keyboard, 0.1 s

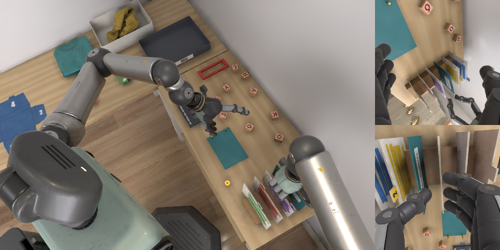R 177 919 227, -2 100 -1, -89 -3 -46, 15, tips 0 -17 145, 23 16 146, 0 16 146, -23 16 146. L 10 874 458, 58 81 -3, 81 -58 9, 123, tips 0 71 145, 23 -70 147, 0 -69 147, -23 -69 147. Base. Camera 1892, -14 88 45, 99 15 0

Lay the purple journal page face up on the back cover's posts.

R> a1 f3 s1 L> x1
